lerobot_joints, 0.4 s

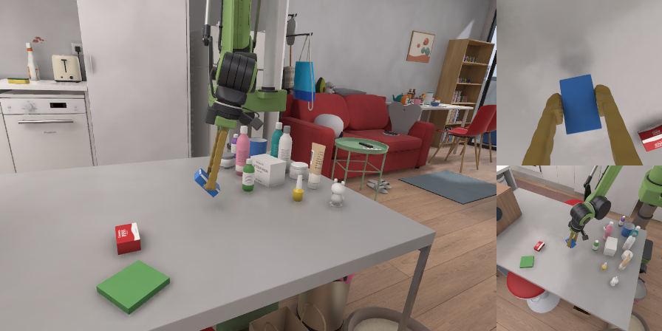R joints -65 58 143 -13 88 81, 431 714 77, 21 -5 -98, 26 97 0, 39. Torso joints 330. Camera 646 1315 328, -44 -84 -32, -89 45 5
{"j1.pos": -65.4, "j2.pos": 58.1, "j3.pos": 143.3, "j4.pos": -13.0, "j5.pos": 87.5, "j6.pos": 80.7, "grip.pos": 40, "t1.pos": 330.1}

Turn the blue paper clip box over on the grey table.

{"j1.pos": -72.3, "j2.pos": 62.4, "j3.pos": 142.4, "j4.pos": -30.0, "j5.pos": 90.9, "j6.pos": 92.7, "grip.pos": 36, "t1.pos": 330.1}
